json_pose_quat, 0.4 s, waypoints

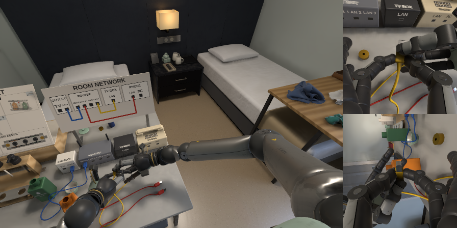R 529 77 902, 13 96 -23, 7 -24 -97, 7, tips 0 -14 144, 23 78 145, 0 11 145, -23 86 142. L 513 93 903, 74 -30 -60, -24 -96 18, 8, tips 0 14 144, 23 -78 145, 0 -12 146, -23 -83 142. Base. Camera 133 -27 1541, 70 -24 -68, -33 -95 0
{"right": {"position": [0.529, 0.077, 0.902], "rotation": [0.617, -0.784, 0.015, -0.072], "gripper": 0.007, "thumb": [0.000, -0.014, 0.144], "index": [0.023, 0.078, 0.145], "middle": [0.000, 0.011, 0.145], "ring": [-0.023, 0.086, 0.142]}, "left": {"position": [0.513, 0.093, 0.903], "rotation": [0.132, 0.893, -0.070, 0.425], "gripper": 0.008, "thumb": [0.000, 0.014, 0.144], "index": [0.023, -0.078, 0.145], "middle": [0.000, -0.012, 0.146], "ring": [-0.023, -0.083, 0.142]}, "base": [0.000, 0.000, 0.000]}

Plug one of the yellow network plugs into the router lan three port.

{"right": {"position": [0.530, 0.077, 0.901], "rotation": [0.613, -0.786, 0.019, -0.070], "gripper": 0.008, "thumb": [0.000, -0.015, 0.144], "index": [0.023, 0.079, 0.145], "middle": [0.000, 0.012, 0.145], "ring": [-0.023, 0.087, 0.141]}, "left": {"position": [0.512, 0.093, 0.904], "gripper": 0.000, "thumb": [0.000, -0.012, 0.129], "index": [0.023, -0.079, 0.145], "middle": [0.000, 0.027, 0.119], "ring": [-0.023, -0.078, 0.145]}}
